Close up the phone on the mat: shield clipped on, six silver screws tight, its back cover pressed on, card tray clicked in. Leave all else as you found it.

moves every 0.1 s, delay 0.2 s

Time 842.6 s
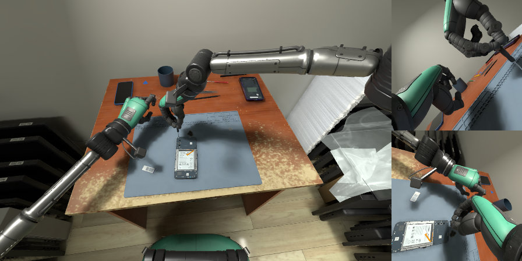C552 R486598332513598486409518536000t516537624i521550622m504548619r491533567l481534562e575528296 L463605355525564573463576446010t517471607i518435608m507456574r490459565l479460559e403586234 E500544

R500500497500444500500
R500499498500444500500
R501501498500444500500e459506503
R501500499500444500500
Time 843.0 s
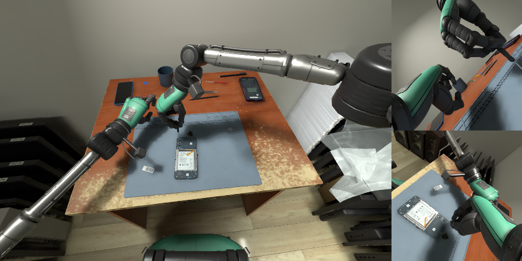C552 R487598331520598500411518458000t516537624i521550622m504548619r491533567l481534562e564535298 L463605355525564573463576446010t517471607i518435608m507456574r490459565l479460559e403586234 E500544

R502500499501444500500
R501499499501449500500
R502499499501457500500e470496498
R502500500500472500500
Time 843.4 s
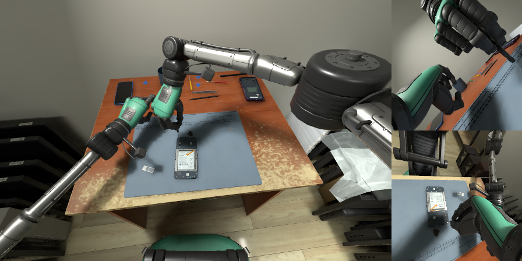C552 R487598332515598512456518412000t516537624i521550622m504548619r491533567l481534562e548536297 L463605355525564573463576446010t517471607i518435608m507456574r490459565l479460559e403586233 E500544

R501500501
R500502501500501499500
R500502500500506499500
R500501499500506500500
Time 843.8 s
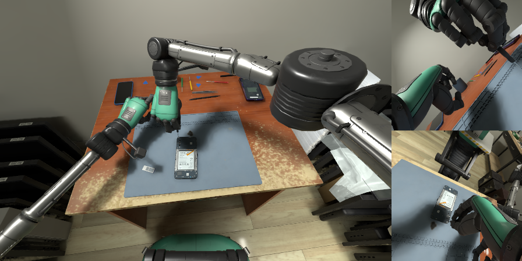C552 R487598332511598516486517403000t516537624i521550622m504548619r491533567l481534562e543535297 L463605356525564573463576446010t517471607i518435608m507456574r490459565l479460559e403586234 E500544

hold
hold
hold
R500500500500502500500
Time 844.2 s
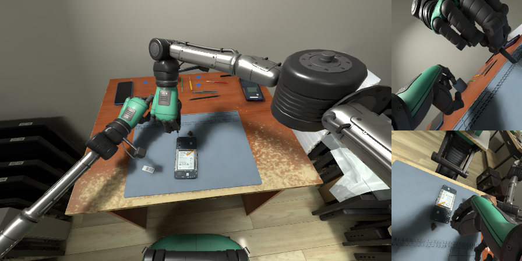C552 R487599332512598515481517403000t516537624i521550622m504548619r491533567l481534562e544535297 L463605355525564573463576446010t517471607i518435608m507456574r490459565l479460559e403586234 E500544

R500500500500504500500
hold
hold
hold
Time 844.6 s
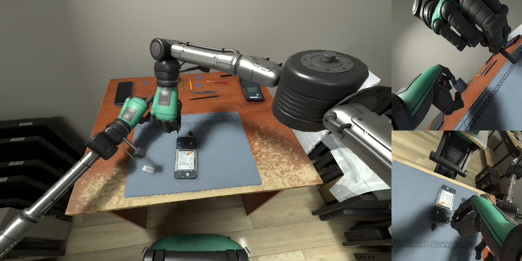C552 R487599332512598515477517404000t516537624i521550622m504548619r491533567l481534562e545535297 L463605355525564573463576446010t517471607i518435608m507456574r490459565l479460559e403586234 E500544

R500499500501502500500
R500499500500504500500
hold
hold
hold
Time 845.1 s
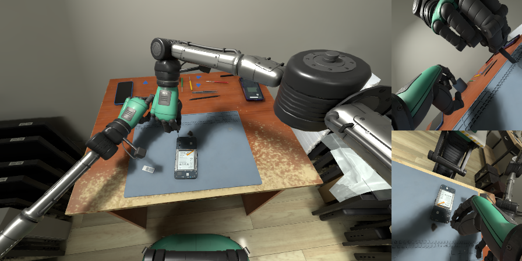C552 R487599332513598515474517405000t516537624i521550622m504548619r491533567l481534562e546536297 L463605355525564573463576446010t517471607i518435608m507456574r490459565l479460559e403586234 E500544

R500500500501502500500
R500500500501504500500
hold
hold
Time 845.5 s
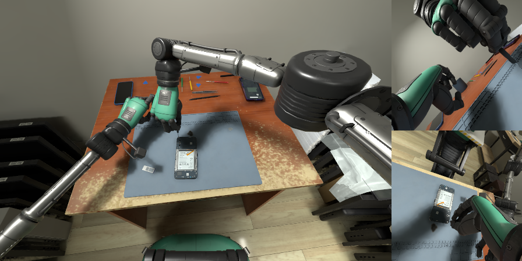C552 R487599332513598515471518406000t516537624i521550622m504548619r491533567l481534562e546536297 L463605355525564573463576446010t517471607i518435608m507456574r490459565l479460559e403586234 E500544

hold
R500500499499502500500
R500500499500504500500
hold
R500499500500501500500
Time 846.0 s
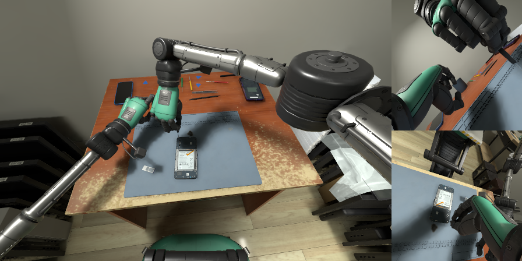C552 R487599332513598514469517407000t516537624i521550622m504548619r491533567l481534562e547536297 L463605355525564573463576446010t517471607i518435608m507456574r490459565l479460559e403586234 E500544

hold
hold
hold
hold
